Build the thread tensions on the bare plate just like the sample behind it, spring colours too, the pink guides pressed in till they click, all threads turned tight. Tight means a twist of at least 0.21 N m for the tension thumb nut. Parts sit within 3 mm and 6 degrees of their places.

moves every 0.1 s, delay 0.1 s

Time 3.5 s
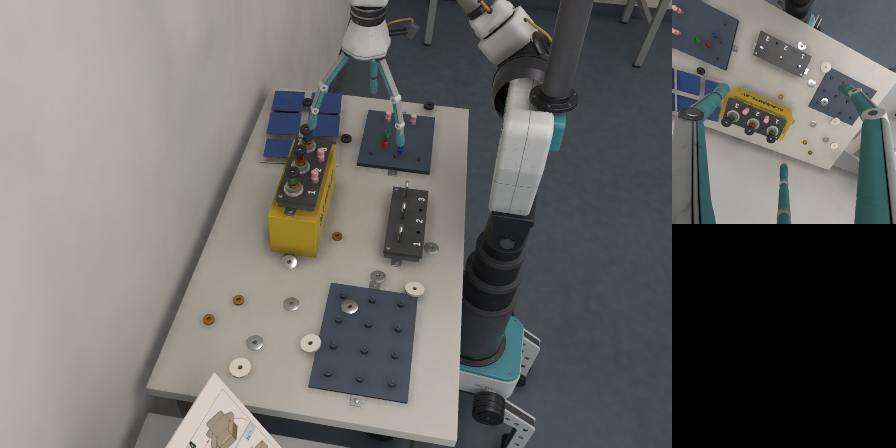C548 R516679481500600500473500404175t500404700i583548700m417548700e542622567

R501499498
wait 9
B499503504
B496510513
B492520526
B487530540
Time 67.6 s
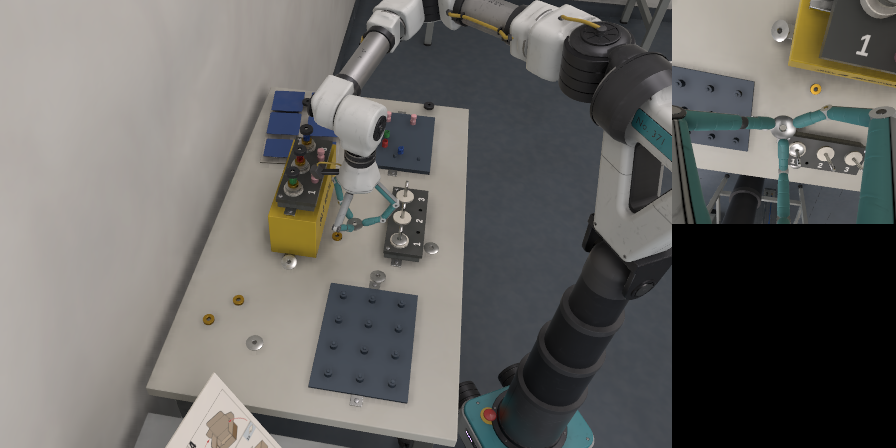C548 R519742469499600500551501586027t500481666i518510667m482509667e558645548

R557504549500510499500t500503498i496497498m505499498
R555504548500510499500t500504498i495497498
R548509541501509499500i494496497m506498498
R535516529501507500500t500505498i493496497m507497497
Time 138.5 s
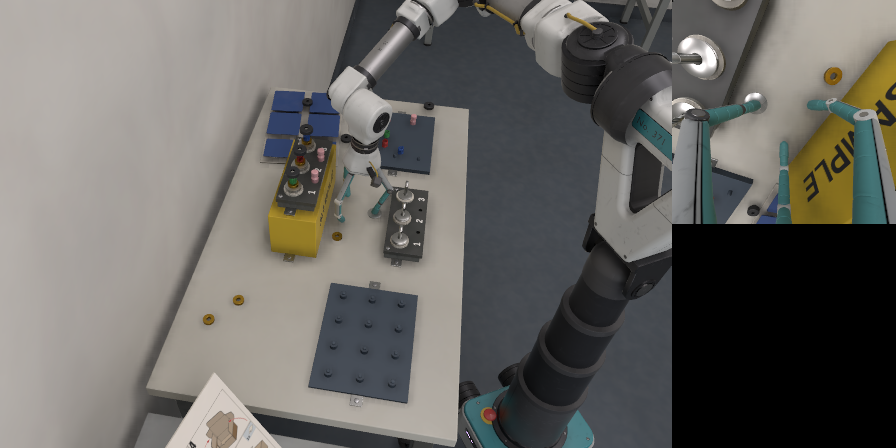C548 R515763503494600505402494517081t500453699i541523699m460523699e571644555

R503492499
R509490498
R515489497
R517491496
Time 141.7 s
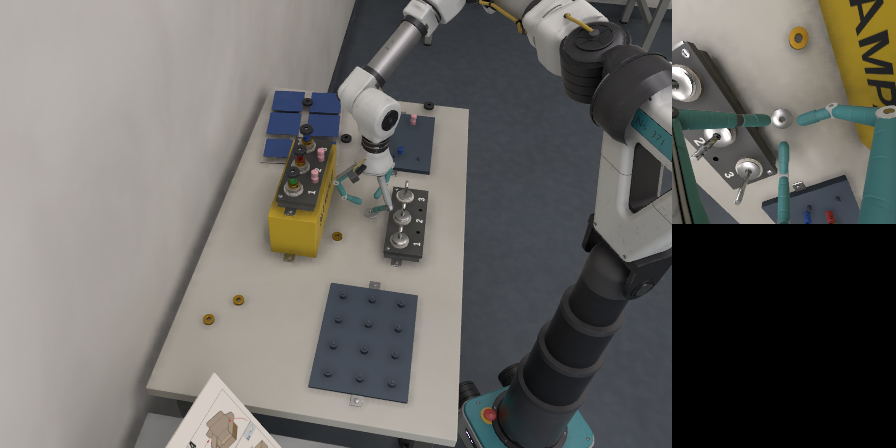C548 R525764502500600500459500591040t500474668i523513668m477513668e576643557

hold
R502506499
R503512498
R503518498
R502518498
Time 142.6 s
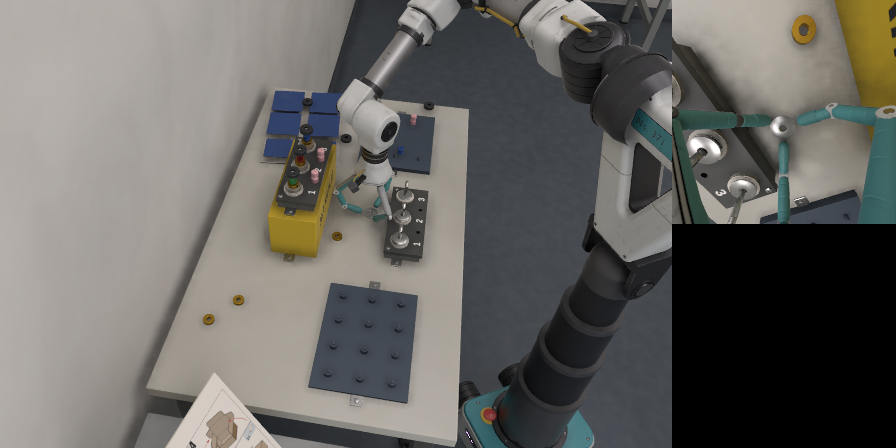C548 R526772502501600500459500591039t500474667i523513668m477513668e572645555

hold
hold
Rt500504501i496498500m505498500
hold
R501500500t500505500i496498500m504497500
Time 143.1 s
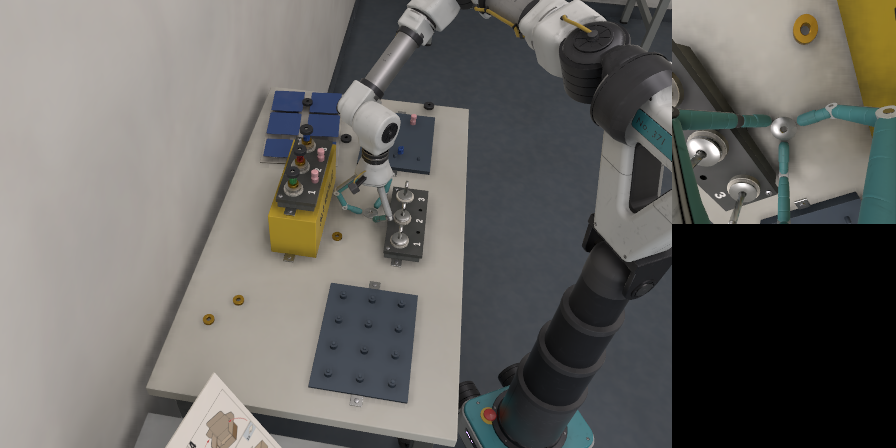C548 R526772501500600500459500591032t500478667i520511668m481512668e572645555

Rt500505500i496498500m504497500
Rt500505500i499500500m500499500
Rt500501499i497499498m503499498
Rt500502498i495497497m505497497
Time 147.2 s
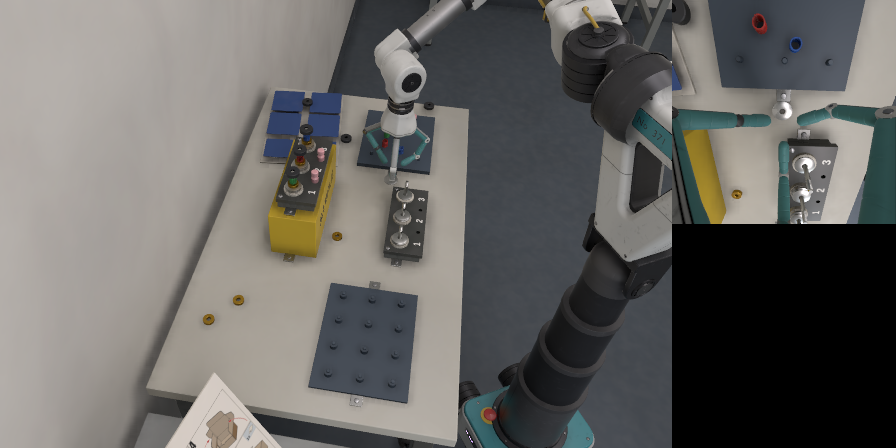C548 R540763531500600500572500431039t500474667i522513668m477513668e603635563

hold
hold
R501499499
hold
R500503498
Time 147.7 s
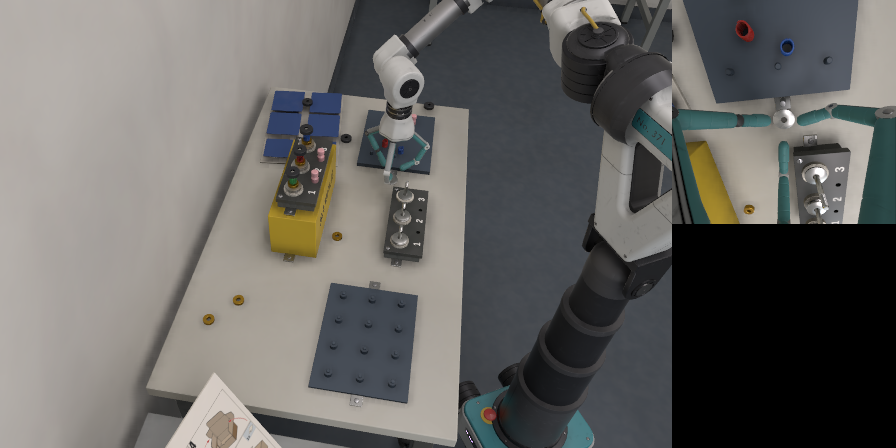C548 R540764531500600500570500428039t500474667i522513668m477513668e602635563

R500509497
R500515497
R500518497
R500518497
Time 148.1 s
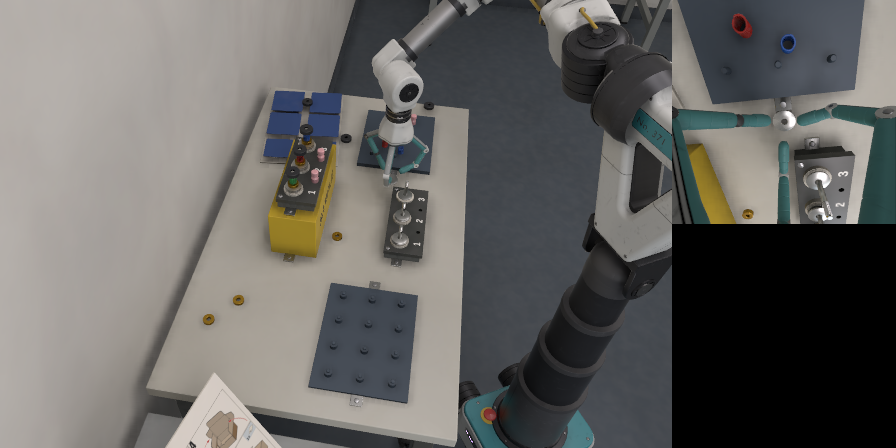C548 R540768531500600500570500428039t500474667i522513668m477513668e599636563

R500514498
R500510498
hold
R501501499
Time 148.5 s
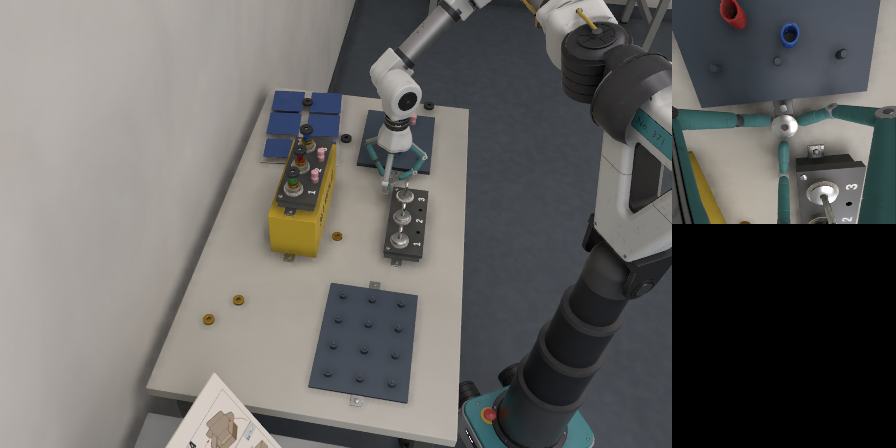C548 R540772530500600500570500428039t500475667i522513668m477513668e595637562

hold
hold
Rt500504501i496497500m505498500
hold
Rt500504501i496497500m505498500
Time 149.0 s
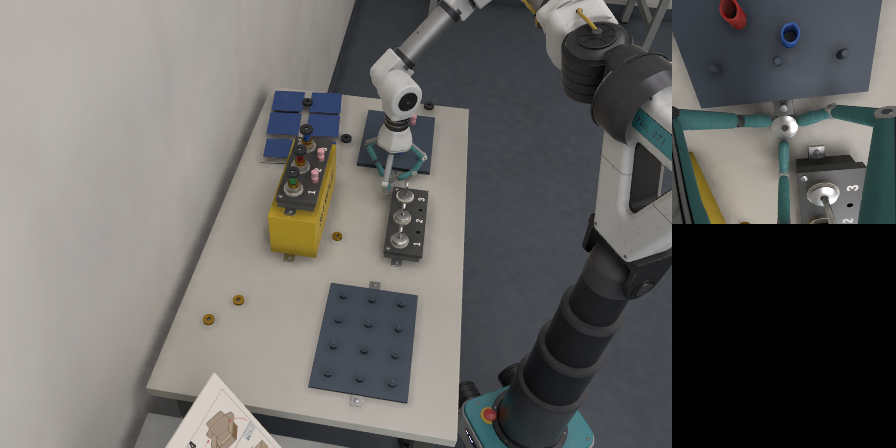C548 R540772531500600500570500428031t500478667i519511668m481511668e595637562

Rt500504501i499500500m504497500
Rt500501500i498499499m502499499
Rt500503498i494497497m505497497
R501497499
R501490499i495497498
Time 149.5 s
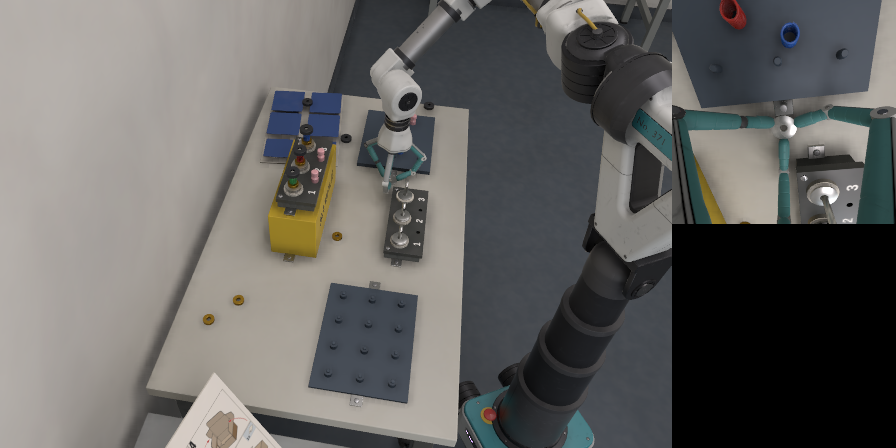C548 R540772530500600500570500428028t500480666i518510667m482510667e596637563

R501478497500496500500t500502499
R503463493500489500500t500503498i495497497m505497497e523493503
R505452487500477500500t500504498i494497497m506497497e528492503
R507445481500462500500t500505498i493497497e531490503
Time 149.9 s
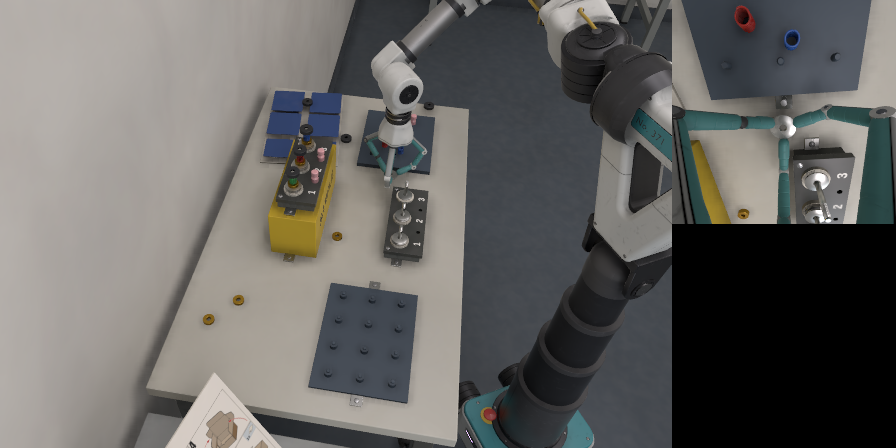C548 R540763529500600500576500435028t500480666i518510667m483510667e602635563

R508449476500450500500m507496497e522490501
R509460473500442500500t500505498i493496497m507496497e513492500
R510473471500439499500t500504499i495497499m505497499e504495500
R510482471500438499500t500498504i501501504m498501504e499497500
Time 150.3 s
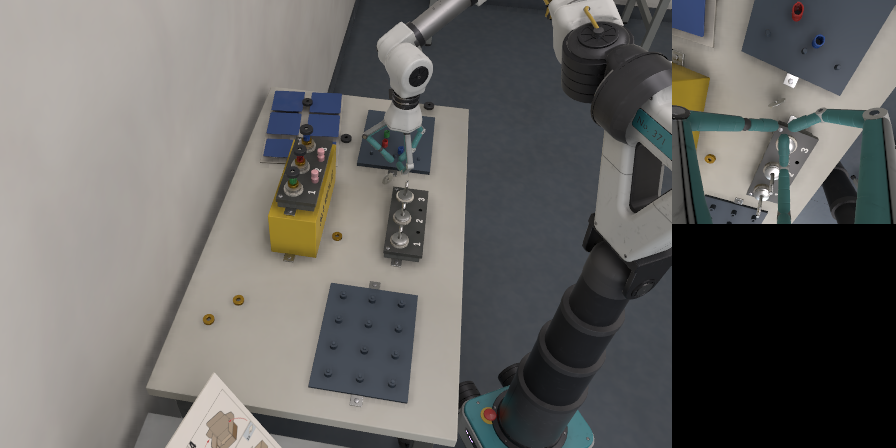C548 R543749520500600500600500496009t500487664i509505664m492505663e607632564

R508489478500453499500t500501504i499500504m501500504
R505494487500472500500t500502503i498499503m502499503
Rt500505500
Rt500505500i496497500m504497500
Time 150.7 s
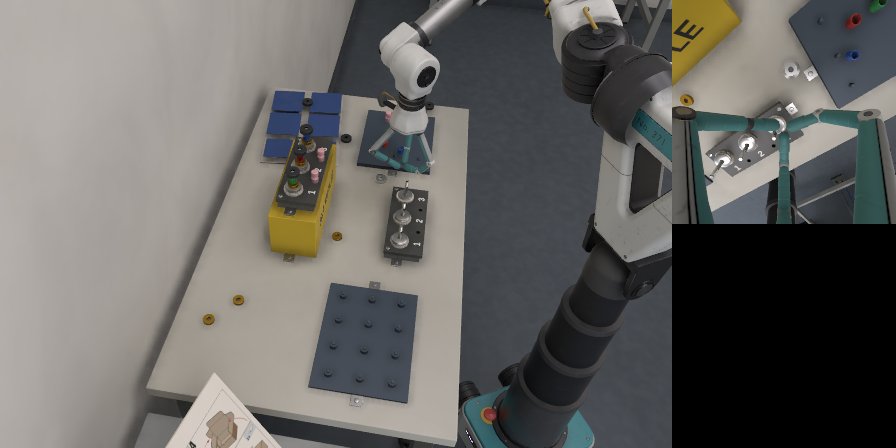C548 R544747516500600500596500528007t500489668i508505668m492505667e607632563

Rt500505500i496497500m504497500
Rt500505500i496497500m504497500
R500500500500503500500t500497500i504503500m496503500
R496503506500516500500t500490499i509506499m491506499
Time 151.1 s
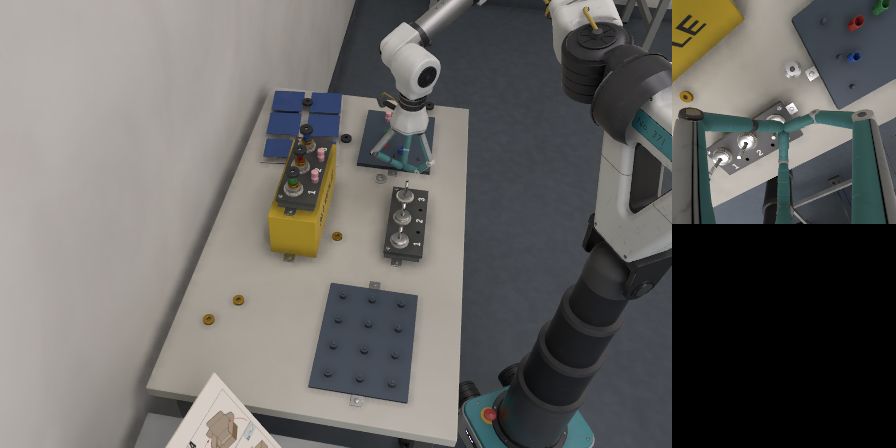C548 R544747516500600500596500528004t500491668i507504668m493504668e607632563

R491508513500531500500t500485499i514508499m486508499
R486515520500548500500t500486500i513508500m487508500
R482521525500559500500e490507500
R481527527500565500500e488512500
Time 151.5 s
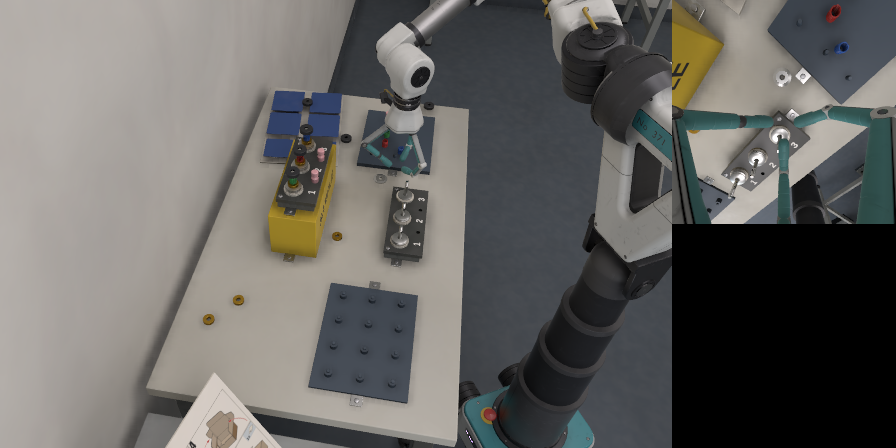C548 R540752523500600500597500477038t500475668i522513668m478513668e605632563

R480530528500566500500
R483532525500559500500
R486530520501548500500
R492521512501531501500
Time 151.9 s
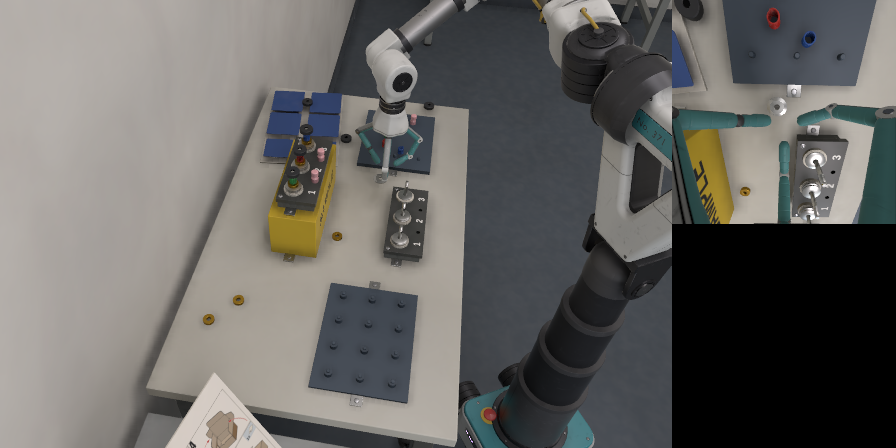C548 R535761530501600499569499428039t500474668i522513668m478513668e599636563

R496511506
hold
hold
R501499499500500500500
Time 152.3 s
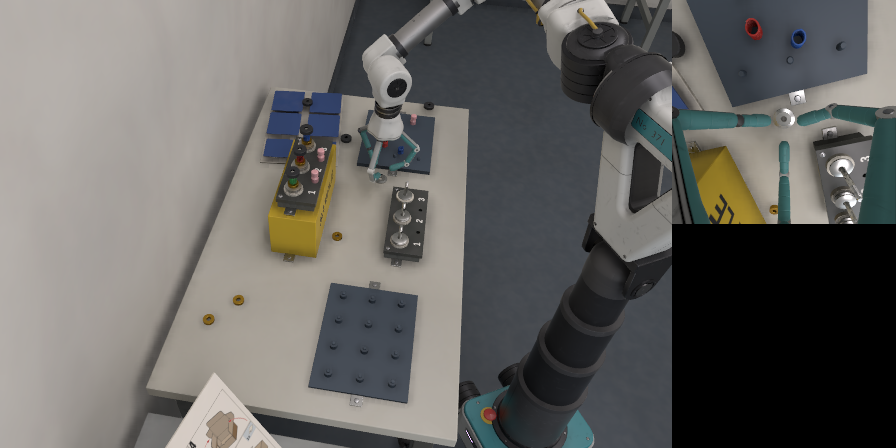C548 R533764532500600500559500419039t500474668i522513668m478513668e597637563

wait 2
R501500499
R501505498
R501511498
R500516498
R500518498
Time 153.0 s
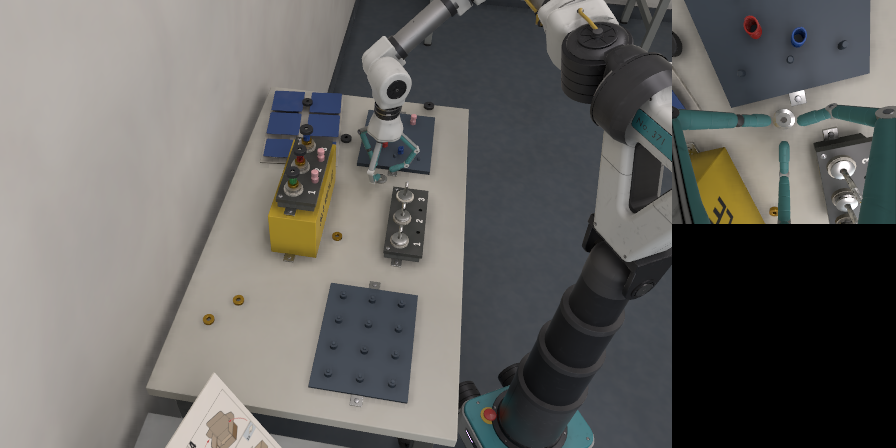C548 R533766532500600500559500419039t500474668i522513668m478513668e595637562

R500515498
R501512499
hold
hold
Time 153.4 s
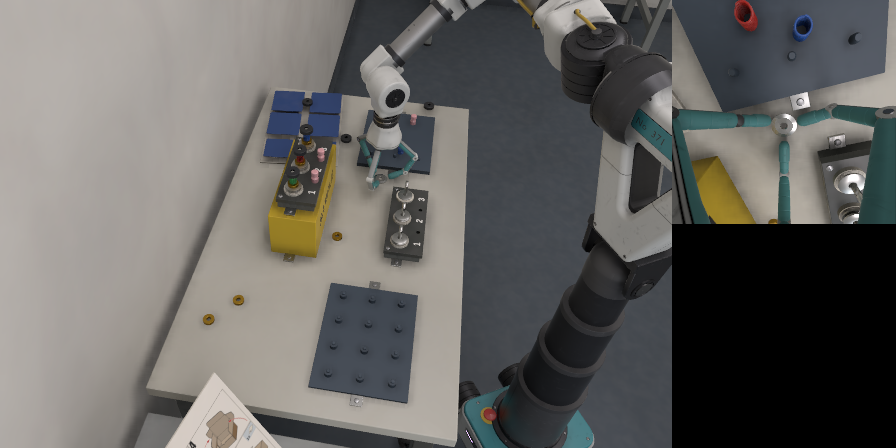C548 R533772532500600500559500419039t500474668i522513668m478513668e592638562

R501500499
hold
Rt500499500
hold
Rt500504501i496497500m504497500
hold
Rt500504501i496497500m504497500
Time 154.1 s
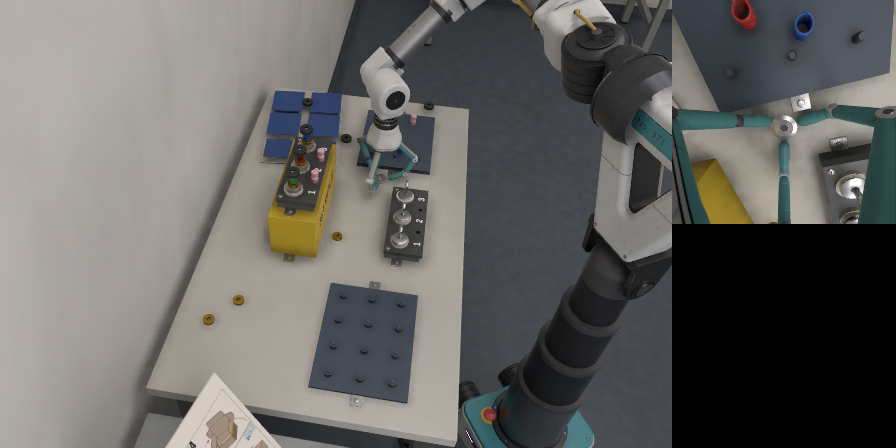C548 R533772532500600500559500419034t500477667i520512668m480512668e592638562

Rt500505500i495497500m504498500
Rt500501500i500500499m504498500
Rt500501499i497499498m503499498
Rt500503498i495497497m505497497
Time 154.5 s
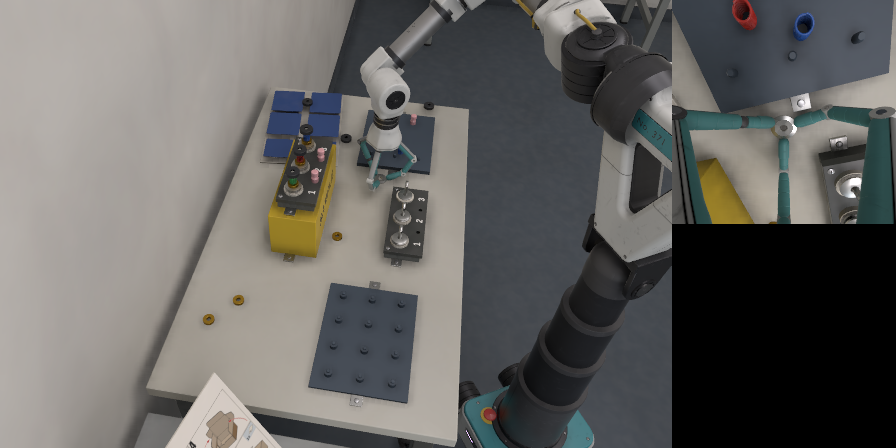C548 R533772531500600500559500419028t500479667i518511667m483510667e592638562

Rt500504498
R501496499
R501490499500499500500i494497498
R503479495500492500500t500504498i493497497m506497497
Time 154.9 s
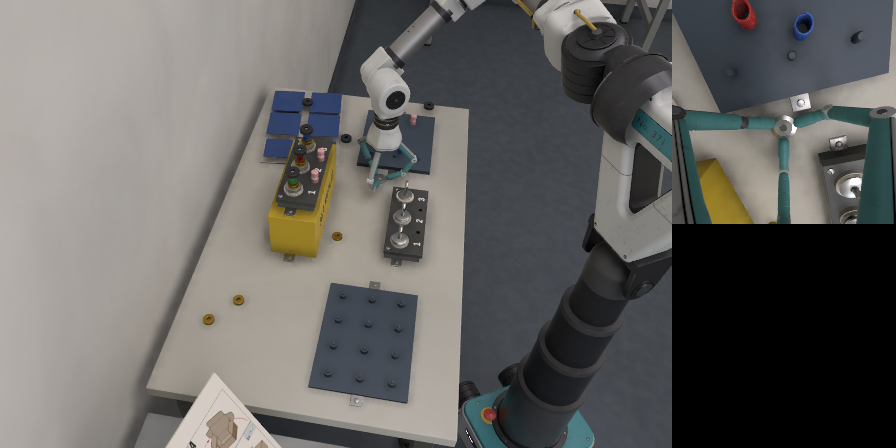C548 R533771532500600500559500419027t500480667i518510667m483510667e592638562

R506467490500480500500i493497497e521495504
R511459483500466500500t500505497i492496496m507496496e526494504
R514455478500453500500
R516458474500444500500
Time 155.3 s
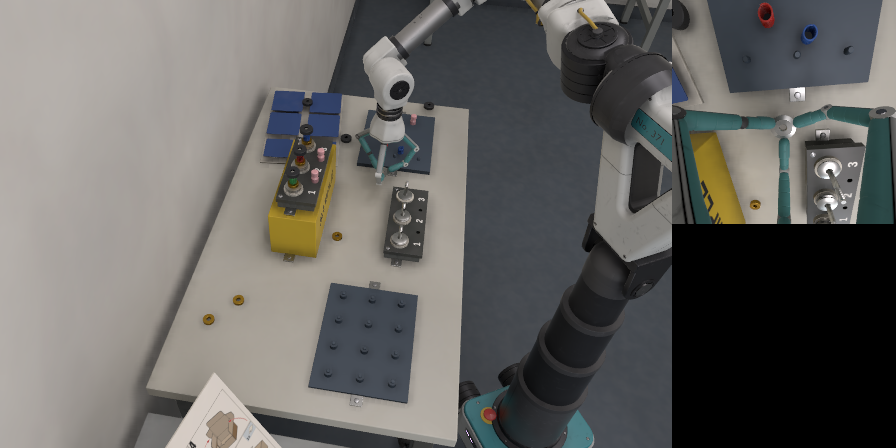C548 R536760528500600500580500440027t500481666i518510667m483510667e599636563

R517463472500439500500
R517471471500437500500e510494500
R518479471500437499500e507495501
R517484471500437500500e504499500
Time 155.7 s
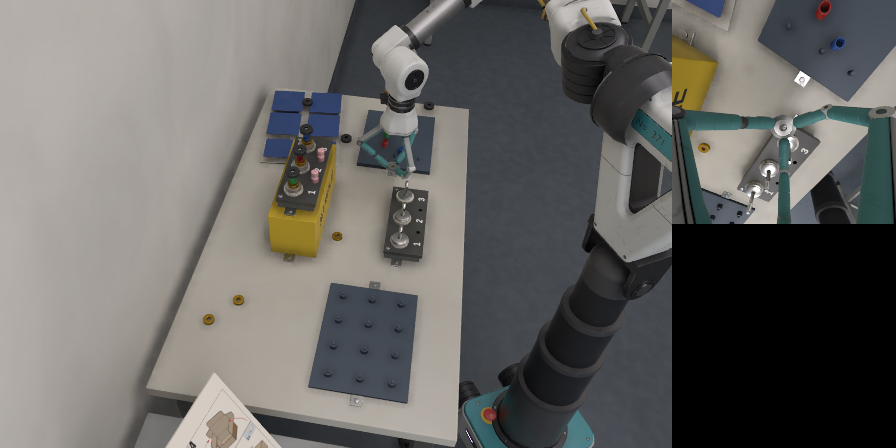C548 R541750519500600500600500503027t500480666i518510667m483510667e604633563

R517488472500437500500
R515492474500442500500
R514498477500450499500
R510502483500464499500
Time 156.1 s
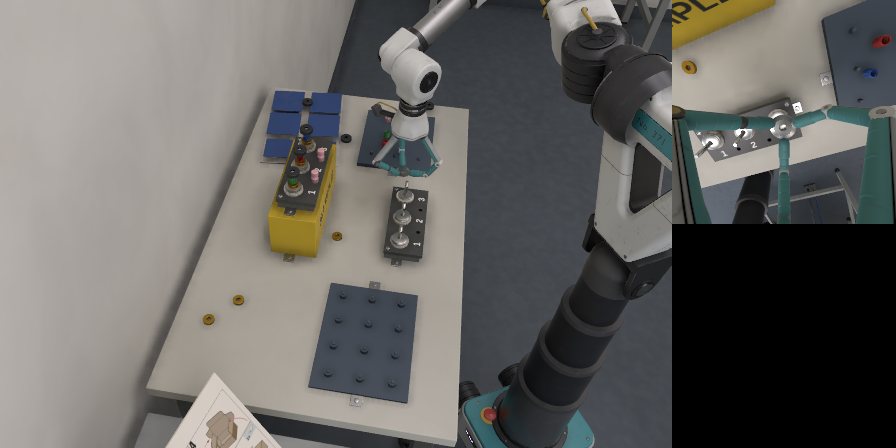C548 R545748511500600500578500563027t500480666i518510667m483510667e603632563

R506503490500478500500
hold
R502500497i492497496m506495497
hold
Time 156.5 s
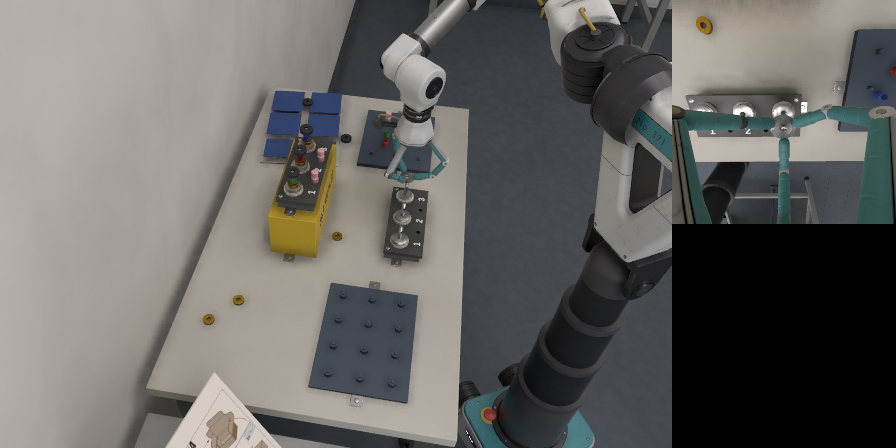C548 R547749508500600500564500577027t500480666i518510667m483510667e602632563

hold
R501499499
hold
R501501500
R502505500
R502509500
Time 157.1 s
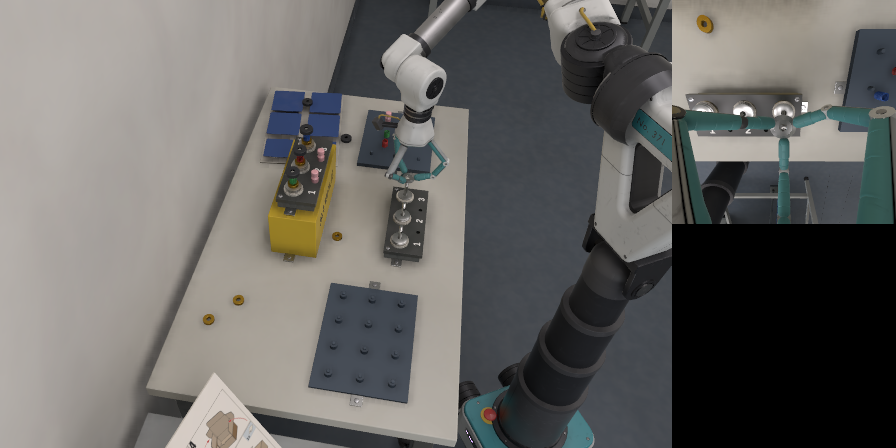C548 R547749508500600500564500577027t500480666i518510667m483510667e601632563

R502512500
R501516500
R501522500
R501525499
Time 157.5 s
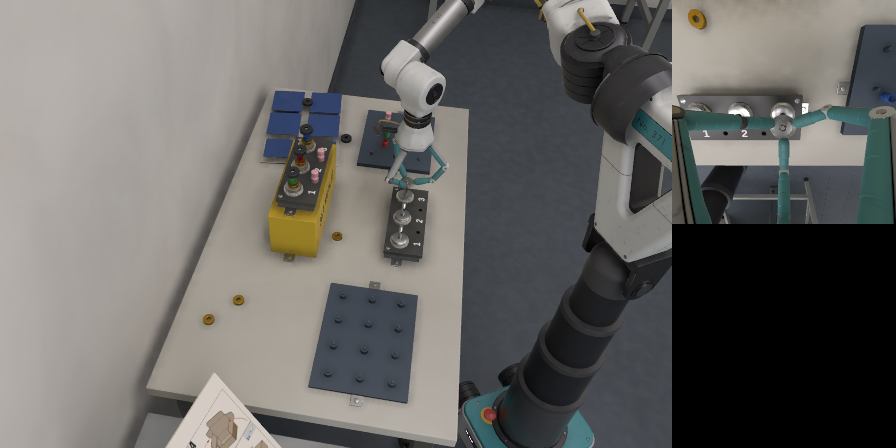C548 R547754509500600500564500577027t500480666i518510667m483510667e599633563

R501525499
R501519499e489508498
Re495506499
hold
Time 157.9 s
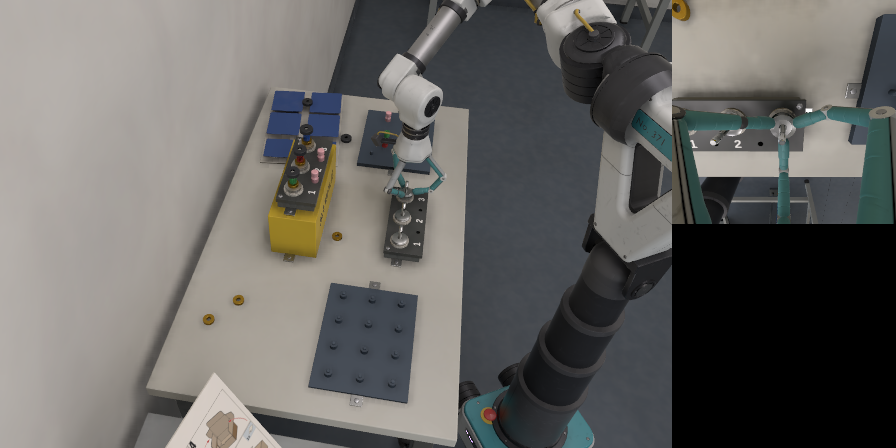C548 R547761509500600500564500577027t500480666i518510667m483509667e594635562

hold
hold
R501494499
R501488499
R501478499
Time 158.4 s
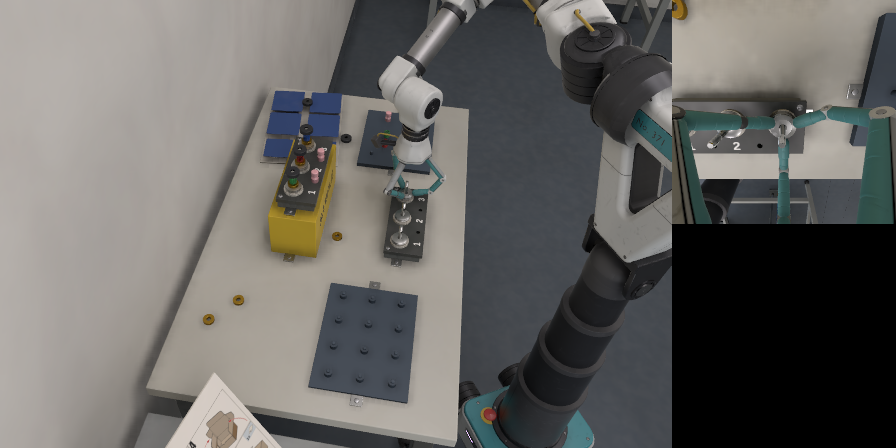C548 R547761509500600500564500577027t500480666i518510667m483509667e595635562

R501469499
R501463499
R499461497
R490469490
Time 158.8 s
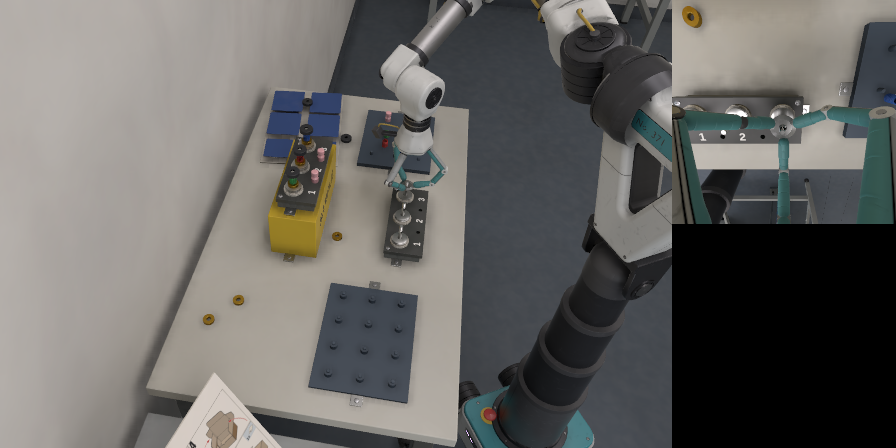C548 R547752509500600500564500577027t500480666i517510667m483509667e601632563

R479481482
R472499477m506494497
R472513478
R481527485
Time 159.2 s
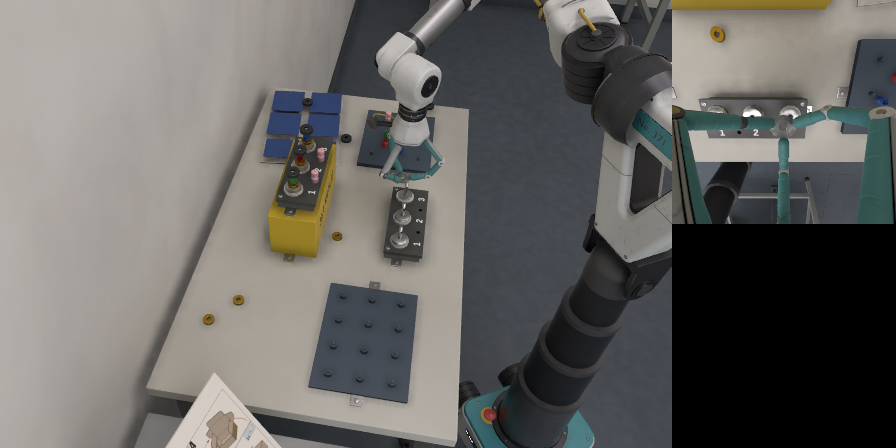C548 R540748503500600500564500577027t500480666i517510667m483509667e593635562

R491535491
R498537496t500504499i495498498m504496498
R501532498
R502521499
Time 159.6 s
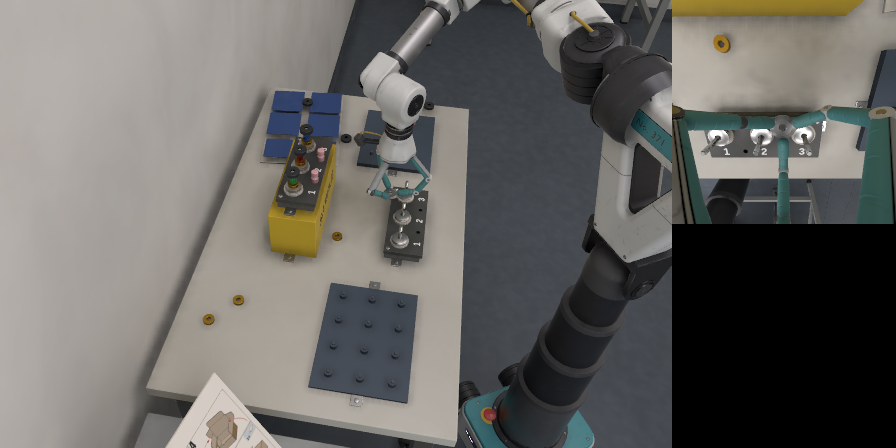C548 R537759501500600500564500577027t500480667i517510667m483509667e584639560

Rm504496497
R502503500
R501500499
hold
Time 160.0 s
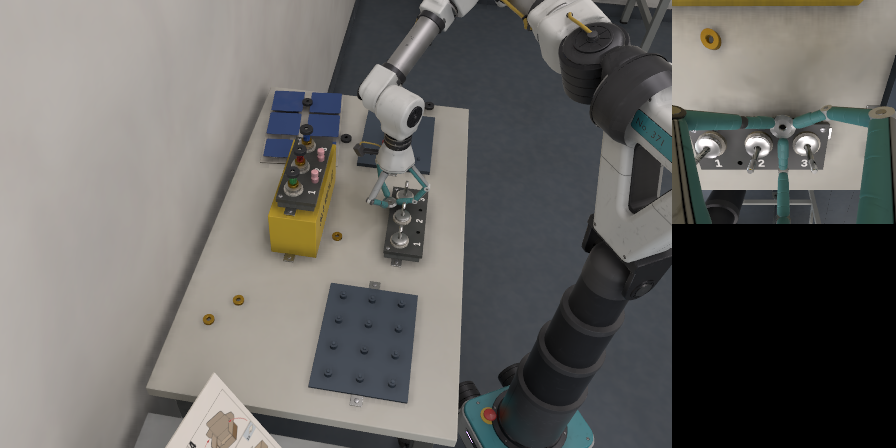C548 R537762501500600500564500577027t500480667i517510667m483509667e583639559

hold
hold
R501501499
R501503499
R500505499
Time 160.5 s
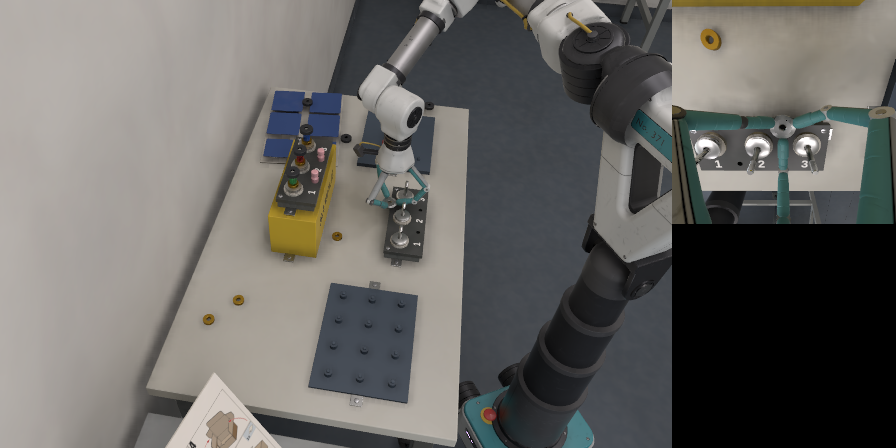C548 R537763501500600500564500577027t500480667i517510667m483509667e582640559

R500506499
hold
hold
Rt500504498i496498499
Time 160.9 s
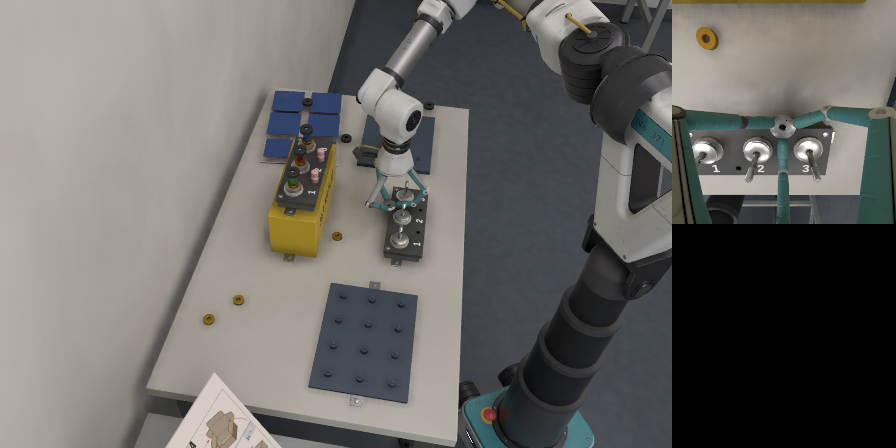C548 R537764501500600500564500577027t500480667i517510667m483509667e581640559

hold
hold
Rt500502499i498499499m502499499
Rt500500501i500500499m500500501
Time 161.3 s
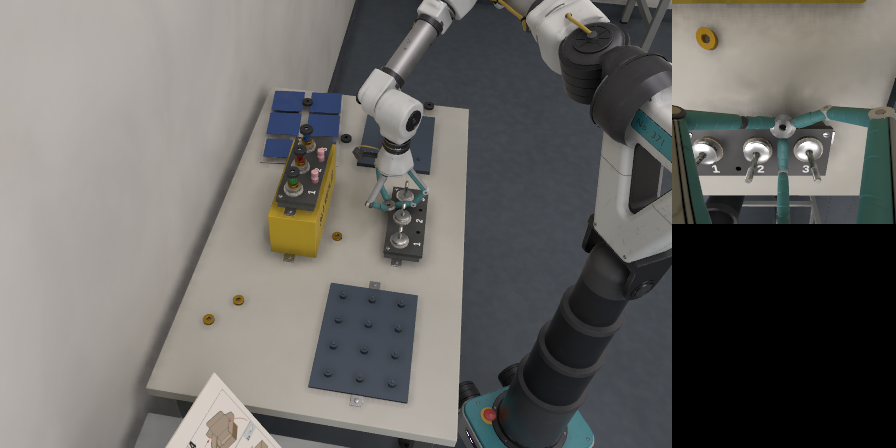C548 R537764501500600500564500577027t500480667i517510667m483509667e581640559

Rt500499500i501501500m499500500
Rt500498500i502501500m498501500
Rt500497500i503501500m497502500
Rt500497500i503502500m497502500
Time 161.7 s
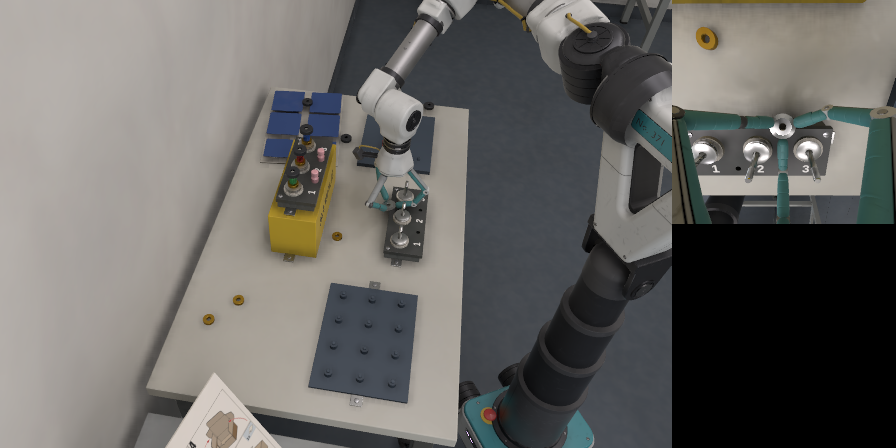C548 R537764501500600500564500577031t500478667i519511667m481510667e581640559

Rt500492500i506504500m493505500
hold
Ri504502500
Ri502501500
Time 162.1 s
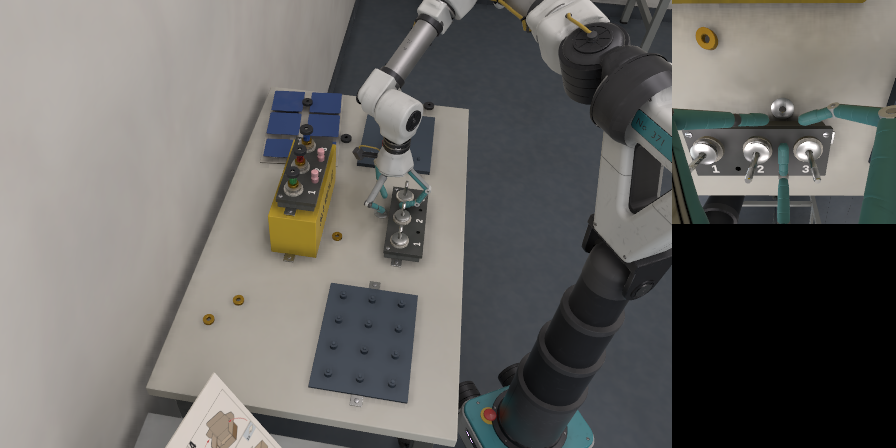C548 R537764501500600500564500577046t500470667i525514667m474514667e581640559

hold
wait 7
R501485500500499500500m501500500
R500470503501496500500t500503499i496498499m504498499
R498457509502488500500t500502500i498499500m502499500e527490509
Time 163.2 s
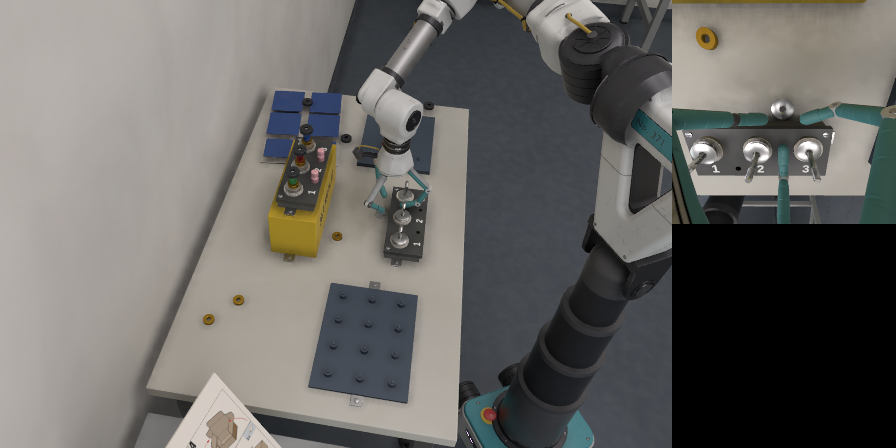C548 R536761502500600500563500577045t500471667i525515667m475514667e583639559

R496456517503477500500t500501500
R492472526504464499500t500503499i496498499m504498499
R490493533505455498500t500500501i499500500m501500500
R490513532505457497500t500502500i497498499m503498499
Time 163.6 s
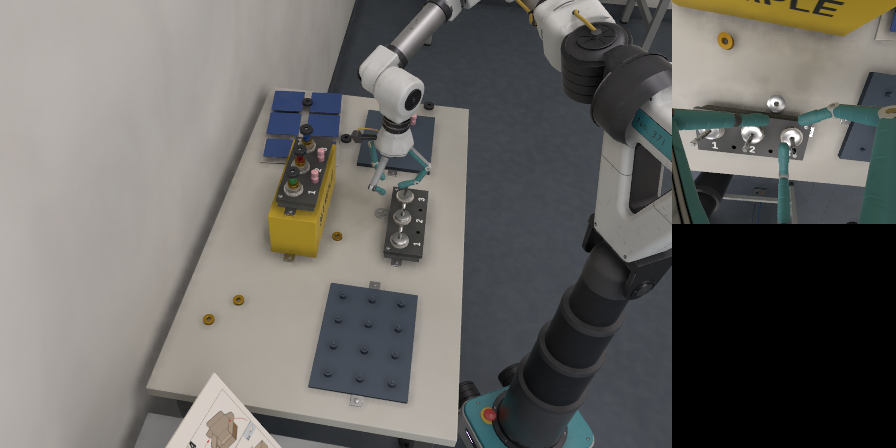C548 R534751509500600504535497593038t500474666i522513666m478512666e590636561

R492523526505465497500t500500501i501501501m499501501
R495520516503478498500
R498512508
hold
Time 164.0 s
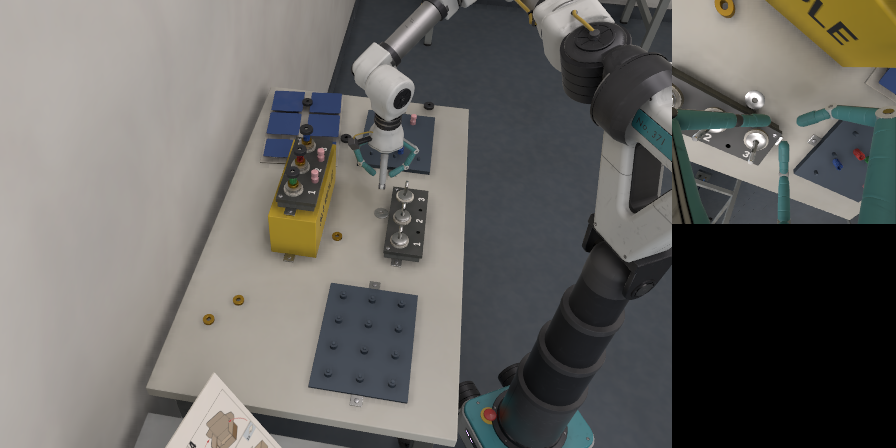C548 R532757516501600507506493600039t500474667i522513667m478513667e587637561

hold
hold
hold
Rt500494505i505503505m495503505
Rt500489520i510505520m490506520
